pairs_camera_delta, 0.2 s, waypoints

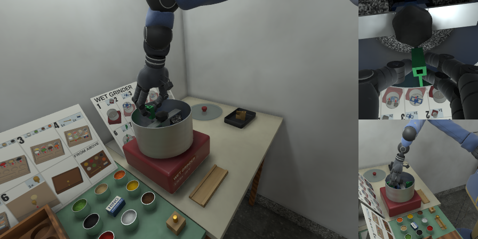R -109 -41 624, -20 73 65, -75 32 -59, 13, tips 0 -19 176, 15 18 177, -15 16 178. Base. Camera 1303, -9 -86 -51

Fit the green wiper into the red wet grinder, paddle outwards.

position x=+1 y=+8 z=+7 grip=-13 thumb thumb_x=+0 thumb_y=+4 thumb_z=-1 index index_x=+0 index_y=-4 index_z=-1 middle middle_x=+0 middle_y=-3 middle_z=-1 | base forward=+0 left=+1 turn_left=-0.1
